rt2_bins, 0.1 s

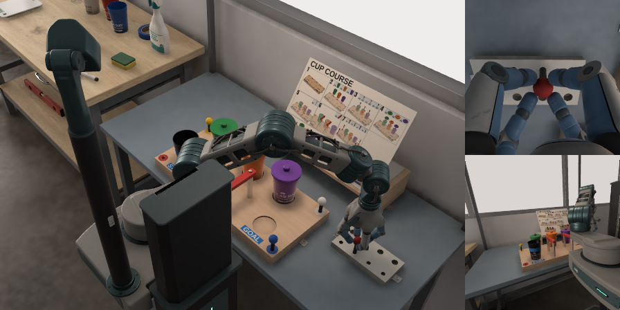R -373 -447 50, 0 0 -100, 71 -70 0, 27, tips 0 -23 157, 23 0 156, 0 23 156, -23 0 156. Base. Camera -794 437 1226, 55 -49 -68, -67 -74 0

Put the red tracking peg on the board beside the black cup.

0 128 128 128 128 128 128 217 128 129 129 126 128 128 128 126 128 130 128 128 128 128 128
